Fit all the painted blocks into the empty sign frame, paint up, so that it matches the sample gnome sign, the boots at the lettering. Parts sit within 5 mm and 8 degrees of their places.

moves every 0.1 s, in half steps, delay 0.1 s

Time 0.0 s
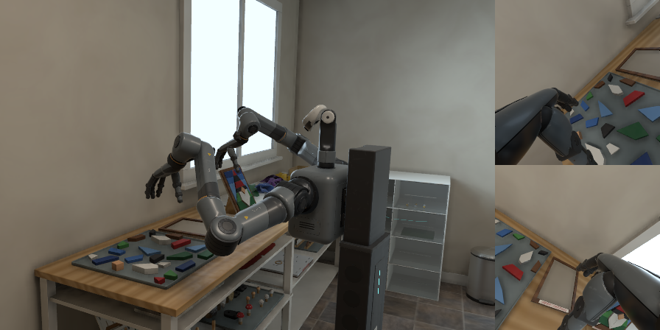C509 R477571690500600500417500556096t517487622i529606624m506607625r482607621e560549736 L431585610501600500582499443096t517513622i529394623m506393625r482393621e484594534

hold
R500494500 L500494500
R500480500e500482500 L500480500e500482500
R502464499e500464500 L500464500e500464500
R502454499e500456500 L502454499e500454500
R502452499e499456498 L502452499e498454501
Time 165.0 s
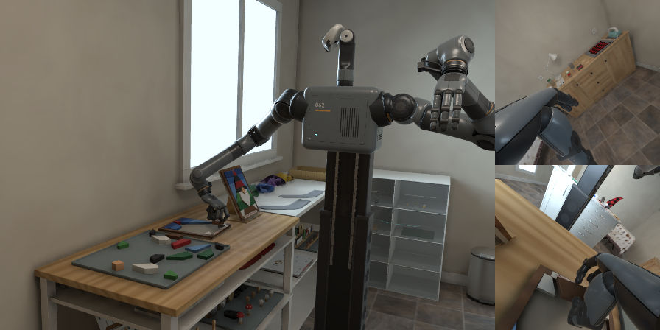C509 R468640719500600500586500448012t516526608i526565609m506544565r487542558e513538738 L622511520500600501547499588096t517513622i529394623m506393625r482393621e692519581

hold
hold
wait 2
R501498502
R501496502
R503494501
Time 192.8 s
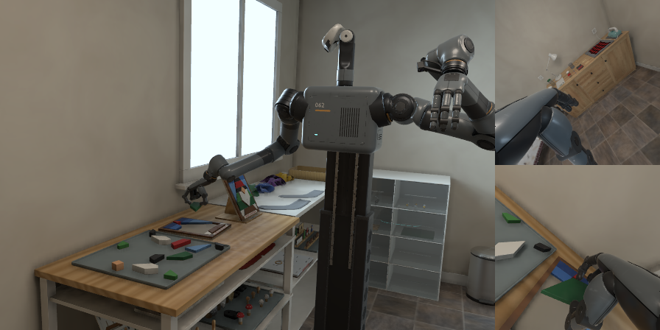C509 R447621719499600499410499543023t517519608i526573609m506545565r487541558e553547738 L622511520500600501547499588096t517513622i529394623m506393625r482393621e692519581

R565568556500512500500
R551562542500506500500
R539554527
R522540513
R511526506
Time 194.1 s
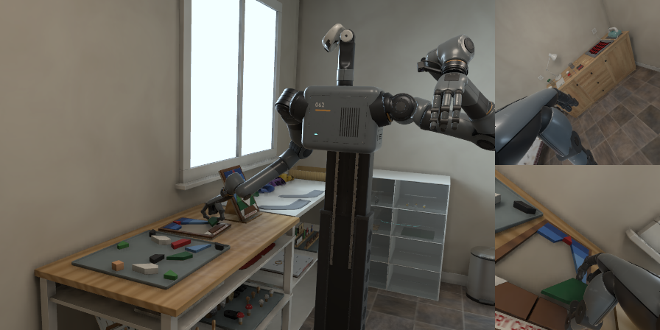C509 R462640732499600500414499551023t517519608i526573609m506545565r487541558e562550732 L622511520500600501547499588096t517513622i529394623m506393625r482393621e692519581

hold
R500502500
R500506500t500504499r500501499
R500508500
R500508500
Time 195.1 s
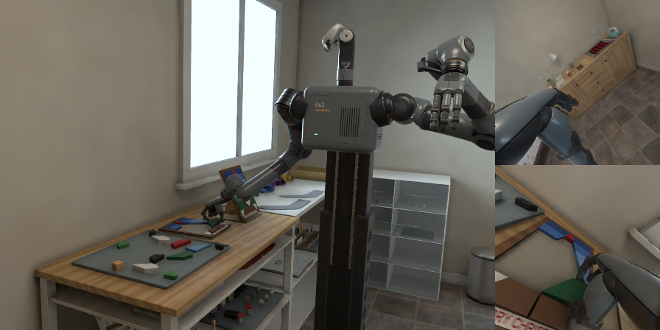C509 R463642732500600500413500550023t517519608i526573609m506545565r487542557e562551731 L622511520500600501547499588096t517513622i529394623m506393625r482393621e692519581

R501506502
R501506502
R501504502
R503502503
R505500502
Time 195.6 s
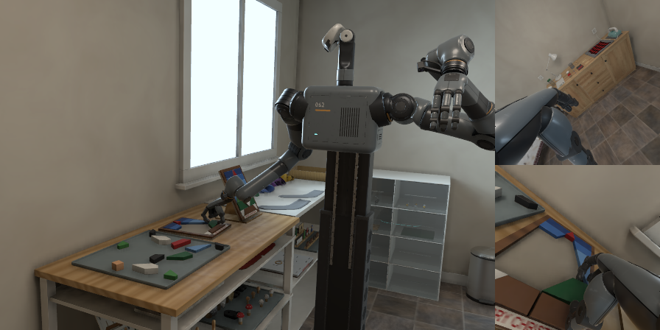C509 R463644732500600500413500550023t517519608i526573609m506545565r487542557e562552731 L622511520500600501547499588096t517513622i529394623m506393625r482393621e692519581

R507500501
hold
R503502503
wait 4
Rt500502500i500498500
Rt500501500i500499500
Rt500499500i500501500
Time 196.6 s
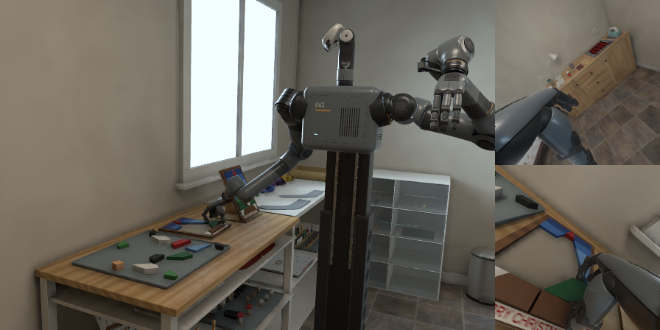C509 R464644733500600500413500550023t517519608i526573609m506545565r487542557e562552731 L622511520500600501547499588096t517513622i529394623m506393625r482393621e692519581

Rt500498500i500502500
hold
R500500500t500498500
hold
hold
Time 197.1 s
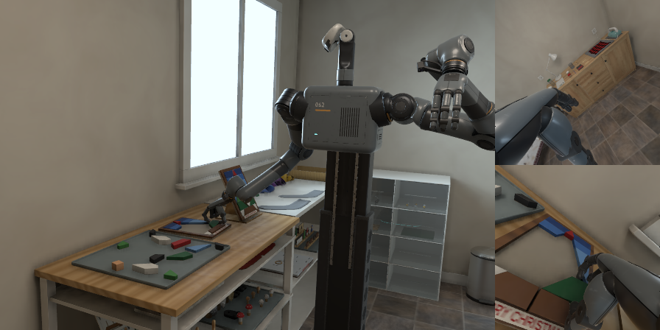C509 R464644733500600500413500550026t517517608i527575609m506545565r487542557e562551731 L622511520500600501547499588096t517513622i529394623m506393625r482393621e692519581

hold
hold
R499490498
R498480494501500502500
R493474477501504502500m500499504r500499504e501496504
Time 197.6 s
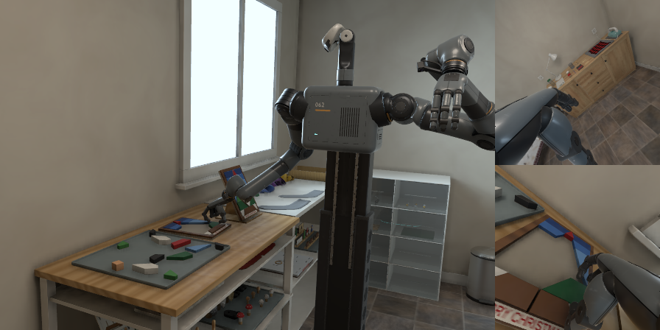C509 R464642732500600500413500550027t517517608i527575609m506545565r487542557e563551731 L622511520500600501547499588096t517513622i529394623m506393625r482393621e692519581

R488470455500508500500m500499507r500498506
R483472429500514500500m500499507r500498506
R481476409499520498500m500500506r500499505e471526486
R481478400499526498500e446518500
R485482398502530499500r500500502e436522496
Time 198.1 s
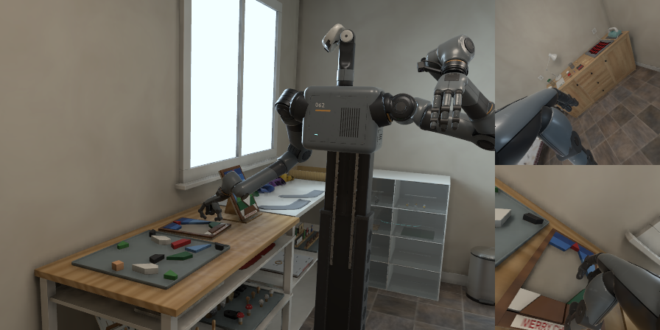C509 R460635712500600500422500563026t517517608i527575609m506543574r487540565e557555729 L622511519500600501547499588096t517513622i529394623m506393625r482393621e692519581

R488490395502532499500e440538468
R492494393500532500500m500500501r500500501e443546449
R497496391500530500500e447546442
R501498390500524500500e453546431
R504502391501514497500e462538431
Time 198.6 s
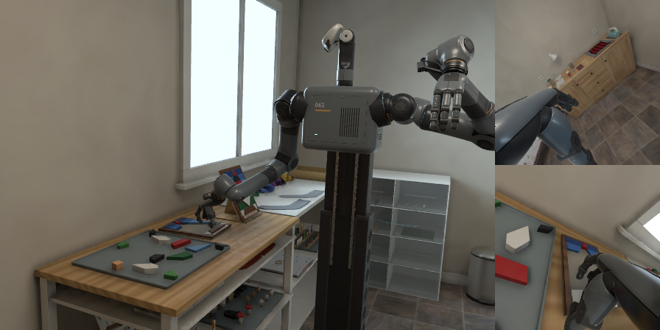C509 R458633683499600500443499582026t517517608i527575609m506543575r487540566e543566716 L622511520500600501547499588096t517513622i529394623m506393625r482393621e692519581

R507506394501506497500e460528438
R511514403e461520451
R512518416e470516456
R509518432e481512458
R510516449498500501500e490510465
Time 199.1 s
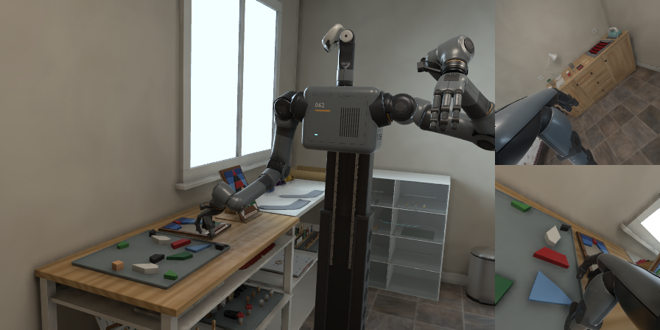C509 R460637658500600501445499584026t517517608i527575609m506543575r487540566e534572702 L622511520500600501547499588096t517513622i529394623m506393625r482393621e692519581

R507514469
R503512486
hold
R500502500
hold
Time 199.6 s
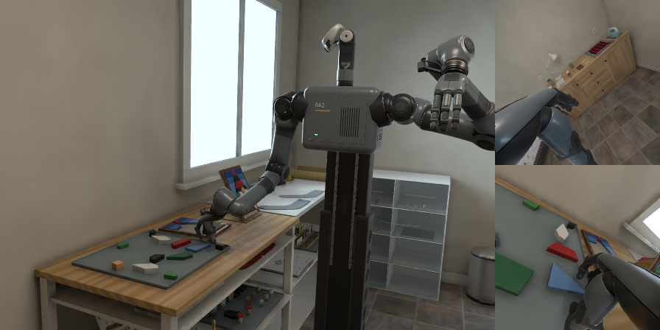C509 R461639653500600500445500584026t517517608i527575609m506543575r487540566e533573698 L622511520500600501547499588096t517513622i529394623m506393625r482393621e692519581

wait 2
R494504502t500501500i500499500
R487508505501500497500t500504499i500497499m500500498r500500498
R476516510t500501500i500499500m500501500r500501500
R470524510500500500500t500503500i500497500m500500499r500500499
R476530510t500500501i500500501m500500501r500500501
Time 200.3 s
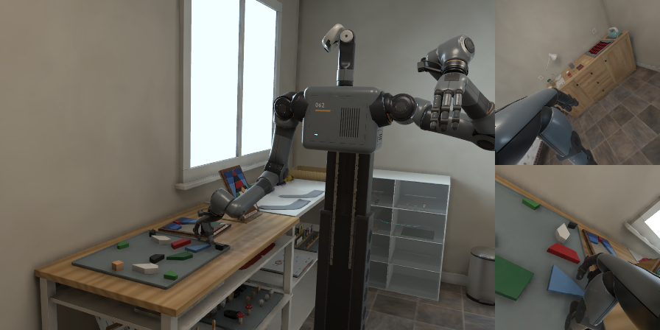C509 R458642655501600500445500584023t517519607i526574608m506544574r487540566e530573697 L622511520500600501547499588096t517513622i529394623m506393625r482393621e692519581

R485530506
R494524502r500500501
R498514501
hold
hold
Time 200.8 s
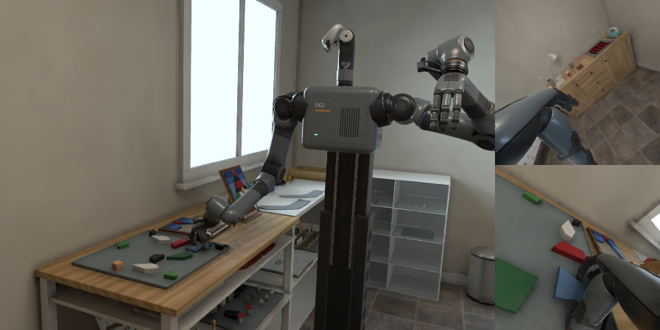C509 R455648656501600500445500584023t517519608i526573609m506544575r487540567e529573695 L622511520500600501547499588096t517513622i529394623m506393625r482393621e692519581

hold
Rt500506500i499495500
hold
Ri499495500
Rt500499499i500499499
Rt501501498i500497498m500500498r500500498
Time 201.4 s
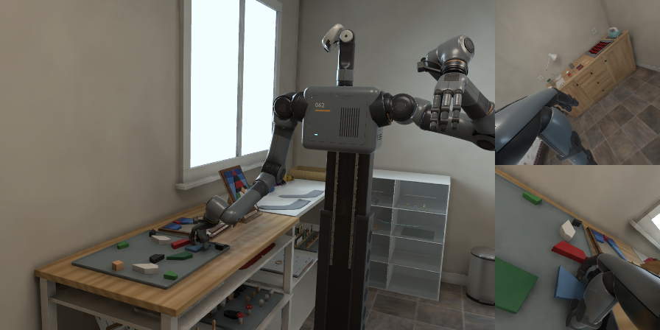C509 R455648656500600500445500584018t517522609i526570610m506544575r487540567e529573695 L622511520500600501547499588096t517513622i529394623m506393625r482393621e692519581

Rt501502498i500496498m500500497r500500497
Rt501504499
Ri500496499m500500497r500500497
Rm500500497r500500497
Rm500500497
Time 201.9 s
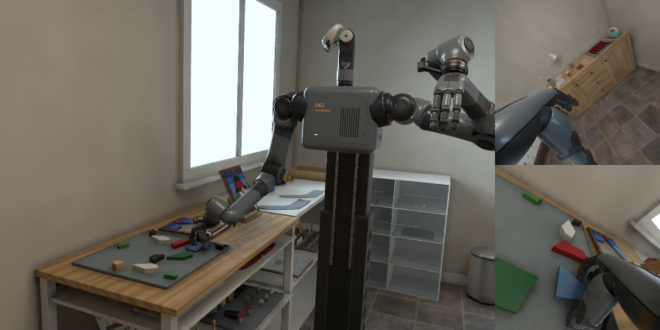C509 R455648656500600500445500584018t517522607i526569609m506544571r487540563e529573695 L622511520500600501547499588096t517513622i529394623m506393625r482393621e692519581

Rm500500497r500500497
R500494500
R502486499m500500497r500501498
R500470500
R501452502
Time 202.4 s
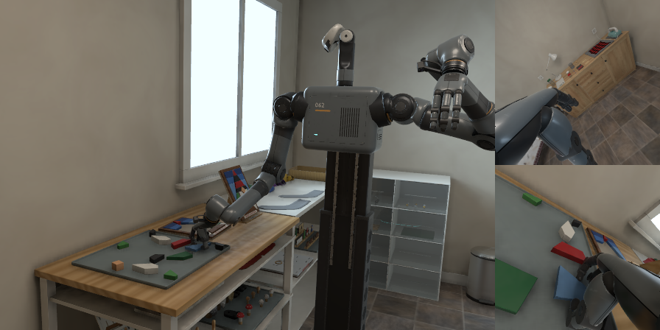C509 R455646656500600500445500584018t517522608i526569609m506544567r487541559e529573696 L622511520500600501547499588096t517513622i529394623m506393625r482393621e692519581

R485446506498508501500t500503499m500501499r500501499e492496507
R460454514500518500500e473496491
R442464521500526500500
R433476527500532500500
R434482535500534500500
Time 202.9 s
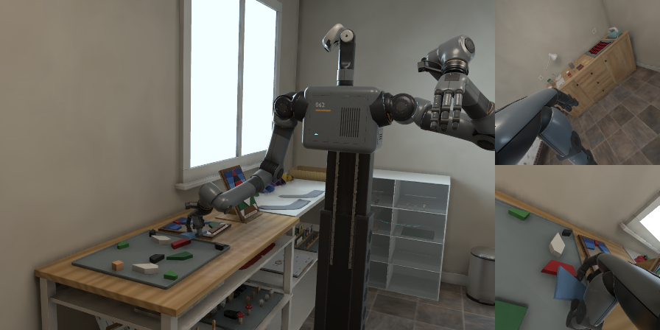C509 R446634659500600500459500591018t517522608i526569609m506545565r487542558e523572693 L622511520500600501547499588096t517513622i529394623m506393625r482393621e692519581

R440484539500534500500
R446486543500534500500
R452490547502536499500
R458496551503536501500
R465498553501536502500
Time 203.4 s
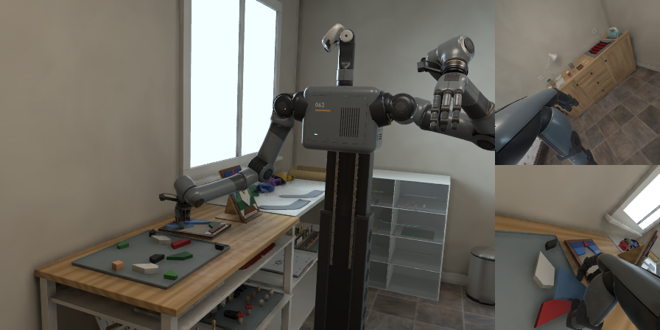C509 R431631671500600500491500600018t517522608i526569609m506545565r487542558e511570686 L622511520500600501547499588096t517513622i529394623m506393625r482393621e692519581

R472498554500536500500
R479498556500534500500e467484498
R486498557500534500500e472486505
R493500559500536500500
R500502558500536500500
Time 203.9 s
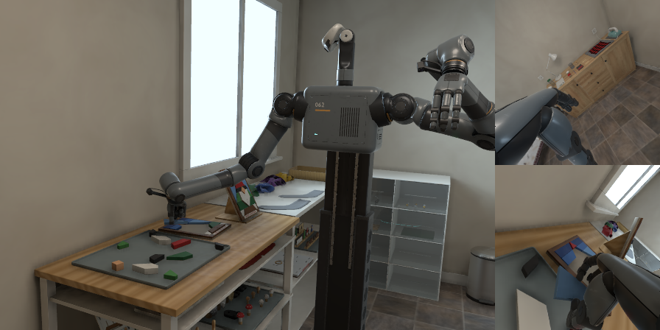C509 R425631686500600500525500597018t517522608i526569609m506545565r487542558e503566685 L622511520500600501547499588096t517513622i529394623m506393625r482393621e692519581

R505504556501536502500
R515510554501534502500
R522514554500534500500
R526516550502534499500
R530516542502532499500
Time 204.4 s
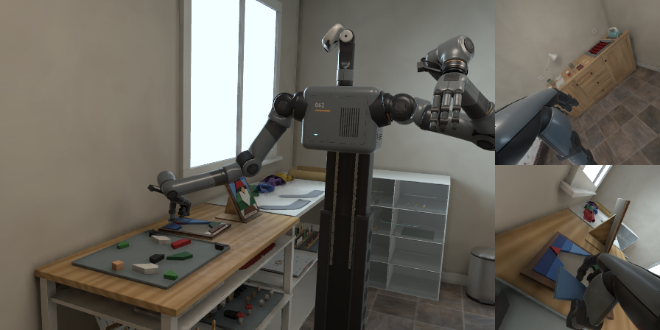C509 R428633701500600500556501583018t517522608i526569609m506545565r487542558e501565687 L622511520500600501547499588096t517513622i529394623m506393625r482393621e692519581

R527520535500526500500
R521524526500518500500
R515522516500512500500
R509518505
R502512499
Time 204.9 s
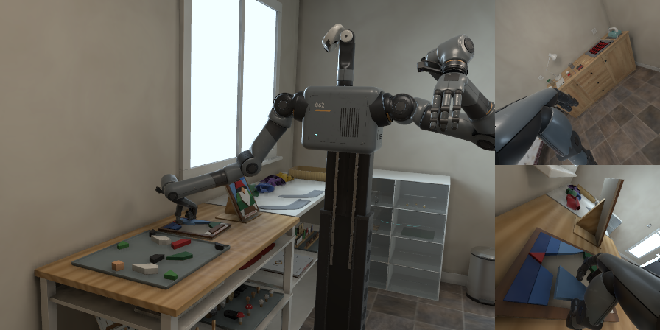C509 R434639708500600500570500571018t517522608i526569609m506545565r487542558e502565687 L622511520500600501547499588096t517513622i529394623m506393625r482393621e692519581

R500504500
hold
hold
hold
R500500500
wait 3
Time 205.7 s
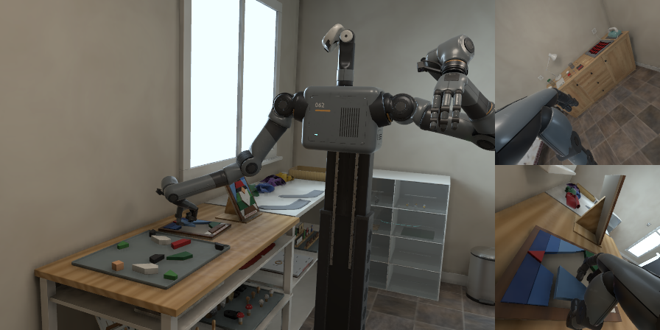C509 R434640708500600500570500571018t517522608i526569609m506545565r487542558e501565687 L622511520500600501547499588096t517513622i529394623m506393625r482393621e692519581

R501504497
R502508495
R502508495499502498500
R502508495
R500508496
R500508496
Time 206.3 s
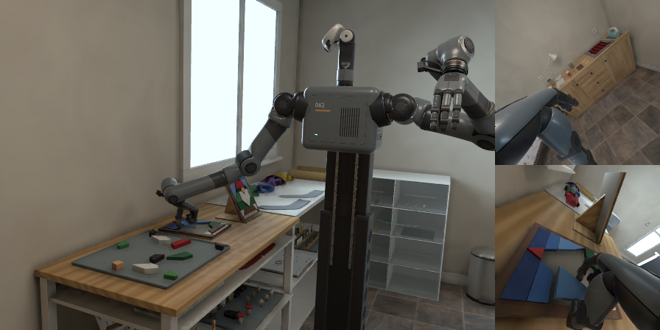C509 R435642707501600500571500571018t517522608i526569609m506545565r487542558e500564686 L622511520500600501547499588096t517513622i529394623m506393625r482393621e692519581

R501508497
R502506499
R501506502
R501506502
R500506500
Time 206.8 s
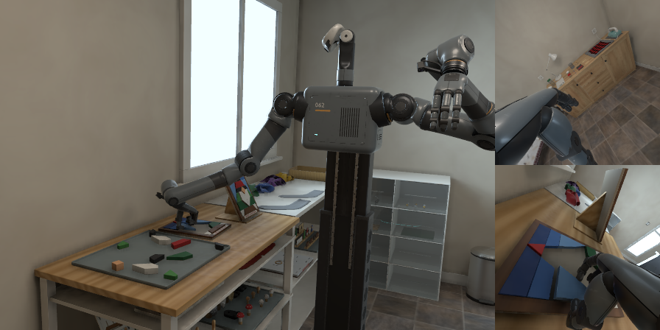C509 R435644707501600500571500571018t517522608i526569609m506545565r487542558e500564685 L622511520500600501547499588096t517513622i529394623m506393625r482393621e692519581

R500506500
R500506500
R500504500
R496502500
R493502499
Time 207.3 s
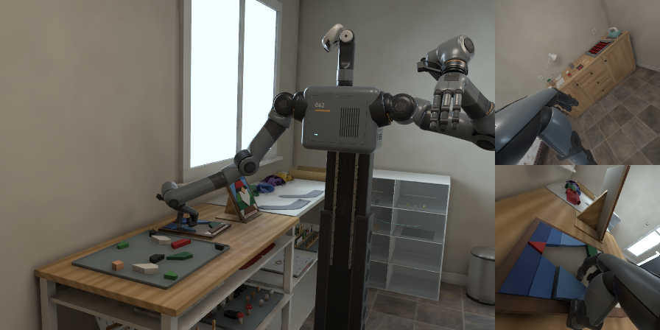C509 R435646707501600500571500571018t517522608i526569609m506545565r487542558e499563684 L622511520500600501547499588096t517513622i529394623m506393625r482393621e692519581

R491500499
R491500499
hold
hold
hold
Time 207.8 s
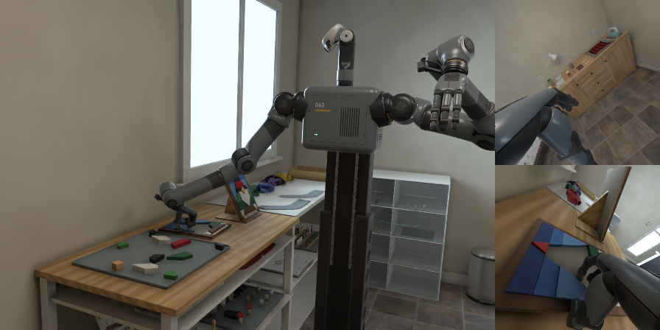C509 R434646707500600500571500571018t517523607i526570609m506545565r487542558e496562683 L622511520500600501547499588096t517513622i529394623m506393625r482393621e692519581

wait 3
R496500495503500501500
R494502496
Rt502502500
R497500497
hold
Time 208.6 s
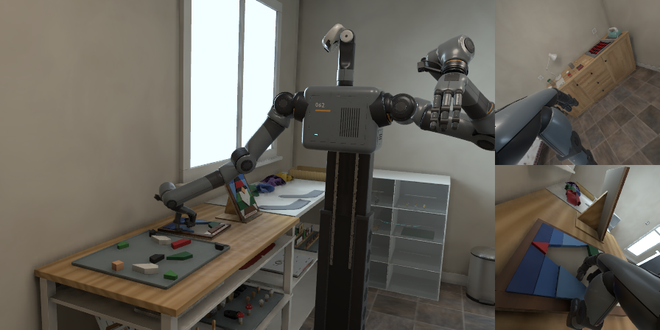C509 R433646706500600501571499570018t517523607i526570609m506545565r487542558e496561683 L622511520500600501547499588096t517513622i529394623m506393625r482393621e692519581

hold
Rt500501500i500498500
Rt499500500i500499500
Rt500499500i500501500
Rt500498500i500502500
Rt500497500
Ri500501500
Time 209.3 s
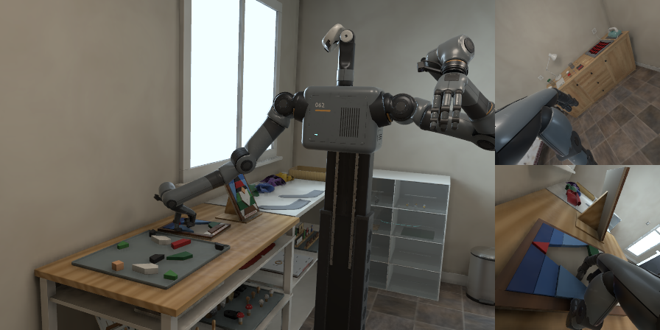C509 R433646706500600501571500571021t517521608i526573609m506545565r487542558e496561683 L622511520500600501547499588096t517513622i529394623m506393625r482393621e692519581

hold
Ri500500499
hold
hold
Rt500498500i500502500
hold
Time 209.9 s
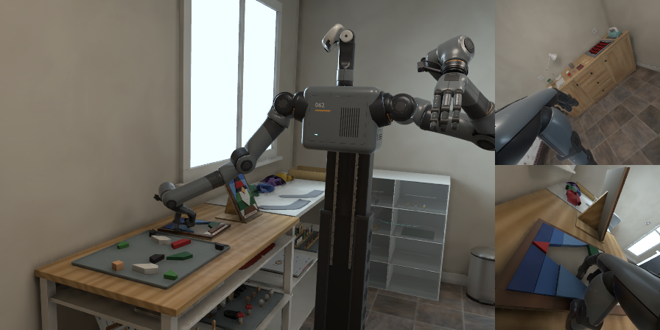C509 R433646706500600501571499571023t517520608i526574609m506545565r487542558e496561683 L622511520500600501547499588096t517513622i529394623m506393625r482393621e692519581

Rt501499500
Rm500499504r500499503
Ri500499500m500500506r500499505
Rm500500506r500499505
Rm500500505r500499505
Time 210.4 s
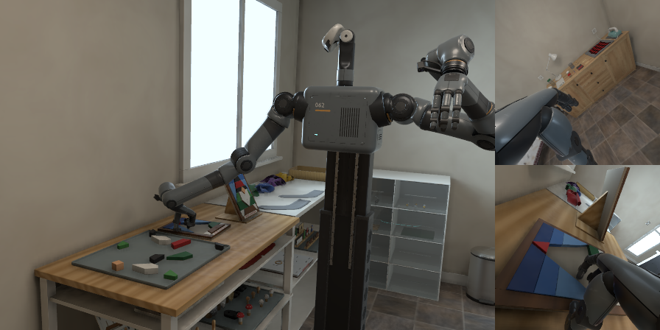C509 R433646706500600501571499571025t517518608i527575609m506544570r487541562e496561683 L622511520500600501547499588096t517513622i529394623m506393625r482393621e692519581

R500494500m500499504r500499504
R500484500498500501500
R501474493497494499500
R498462479500486500500
R496462458500472500500t500499500
